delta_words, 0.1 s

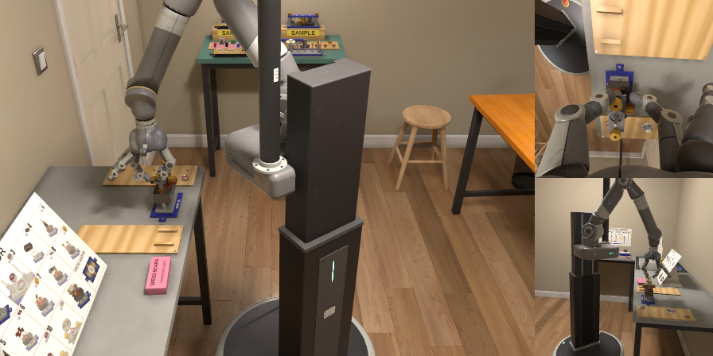R -363 881 1397, 0 100 0, -100 0 1, 23, tips 0 -26 176, 30 124 157, 0 20 178, -30 125 157. Base. Camera 1863, 0 54 84, 100 1 0

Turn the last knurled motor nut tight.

R right 25 away 5 tipaway 0 close 7t500507498m500500500r500500501
